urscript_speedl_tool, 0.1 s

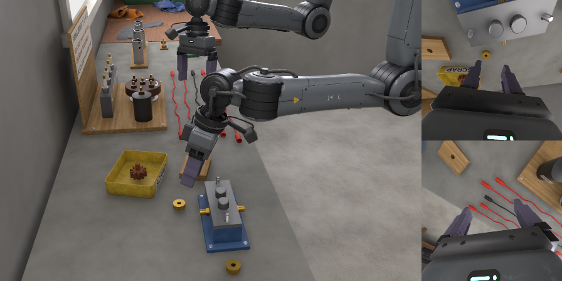R -39 435 1103, -3 99 -15, -78 7 62, 94. L -39 509 732, -30 95 -3, -22 -10 -97, 46. Base. Camera 1465, 0 50 87, 100 0 0

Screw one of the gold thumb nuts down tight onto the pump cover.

speedl(in_tool([0.000, 0.000, 0.000, 0.00, 0.00, 0.00]), a=5) # right
rq_move(0) # right
speedl(in_tool([-0.038, -0.023, 0.036, 0.05, 0.47, -1.93]), a=5) # left
rq_move(131) # left
set_base([0.000, 0.000, 0.00])
